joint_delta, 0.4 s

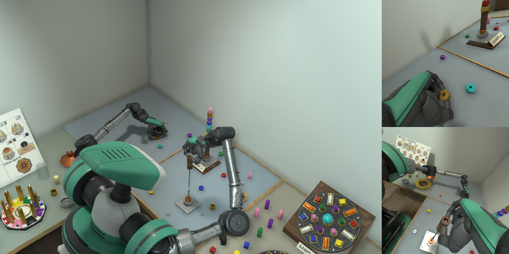R joints 106 23 -49 87 113 -98 -6, 460 8 1035, -31 2 -95, 8 100 0, 9, tips 18 30 106, 18 63 108, 7 44 66, -10 42 59, -21 41 54. L joints 69 58 -34 59 95 -72 -28, 637 436 758, -11 -30 -95, -94 35 0, 12, tips 17 -27 107, 18 -65 108, 6 -44 74, -10 -40 66, -21 -39 60. Torso joints 108. Base. Camera -414 -885 2257, 54 55 -64, 74 -68 4

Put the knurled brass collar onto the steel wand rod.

R410541476576460554472497t500502499i501497499m500500501r500499501l500500501 L500500500501500500500495t500497498i501505498m500500495r500500495l501499496 B500500500
